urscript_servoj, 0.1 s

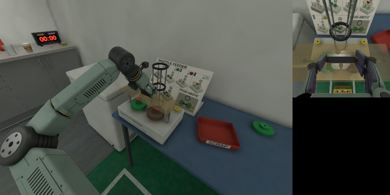R joints -42 91 61 111 86 82 -13, 720 -193 182, 31 -49 -82, -84 -54 0, 79. Torso joints 621. Base. Camera 239 -27 515, 76 -25 -59, -31 -95 0
servoj([-0.7386, 1.5932, 1.0590, 1.9397, 1.4984, 1.4366, -0.2347])
rq_move(87)
set_torso([0.621])
set_base([0.000, 0.000, 0.0000])

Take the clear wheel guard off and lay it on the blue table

servoj([-0.7444, 1.6135, 1.0392, 2.0256, 1.4855, 1.4391, -0.3261])
rq_move(114)
set_base([0.000, 0.000, -0.0001])
